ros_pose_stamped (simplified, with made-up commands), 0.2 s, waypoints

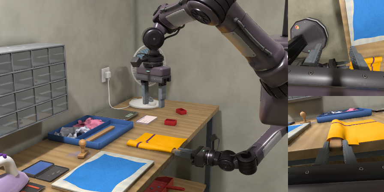R 457 -104 829, 100 -6 0, -6 -100 -5, 27. L 460 187 1122, -1 0 -100, 94 -35 -1, 59. Base. Camera 75 1174 1405, 38 -89 -24, -92 -39 -1
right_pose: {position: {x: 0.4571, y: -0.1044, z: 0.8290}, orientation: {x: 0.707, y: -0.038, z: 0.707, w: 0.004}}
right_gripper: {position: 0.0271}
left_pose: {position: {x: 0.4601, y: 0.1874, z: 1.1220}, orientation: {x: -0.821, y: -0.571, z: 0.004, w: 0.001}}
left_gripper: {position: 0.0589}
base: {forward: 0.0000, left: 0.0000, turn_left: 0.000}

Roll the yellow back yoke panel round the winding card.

right_pose: {position: {x: 0.4573, y: -0.1053, z: 0.8314}, orientation: {x: 0.703, y: -0.091, z: 0.704, w: -0.049}}
right_gripper: {position: 0.0211}
left_pose: {position: {x: 0.4600, y: 0.1873, z: 1.1221}, orientation: {x: -0.821, y: -0.571, z: 0.004, w: 0.001}}
base: {forward: 0.0001, left: -0.0001, turn_left: 0.000}
